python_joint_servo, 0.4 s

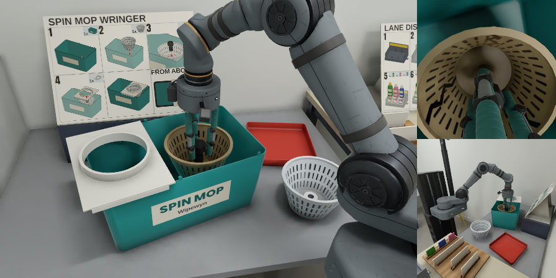R joints -50 13 36 86 -19 68 -25, 488 369 152, 0 0 -100, 69 -73 0, 39. Torso joints 673. Camera -190 466 691, 79 -14 -59, -16 -99 2
arm.servo_j([-0.877, 0.226, 0.626, 1.508, -0.328, 1.187, -0.431])
arm.gripper.move(0.039)
torso.move(0.673)

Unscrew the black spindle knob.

arm.servo_j([-0.772, 0.078, 0.620, 1.515, -0.330, 1.190, -1.332])
arm.gripper.move(0.031)
